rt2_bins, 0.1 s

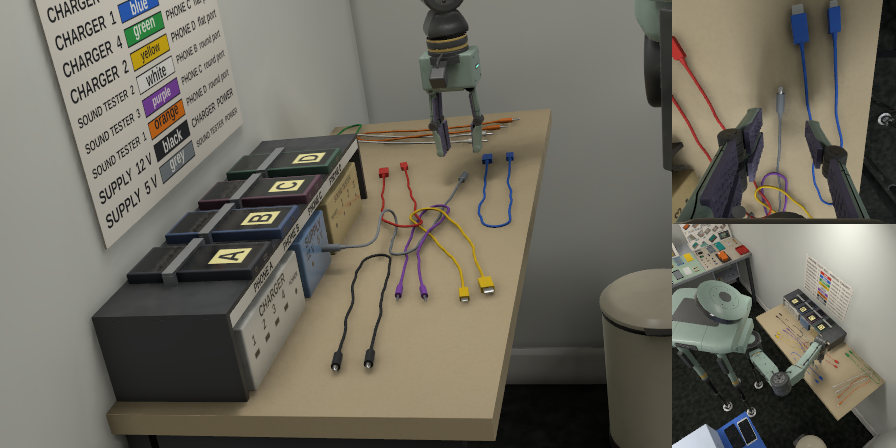R 645 65 873, 0 0 -100, -77 -64 0, 42. Base. Camera -564 892 1360, 83 -40 -38, -49 -86 -17

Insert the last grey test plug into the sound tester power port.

0 128 128 125 128 128 127 209 128 128 128
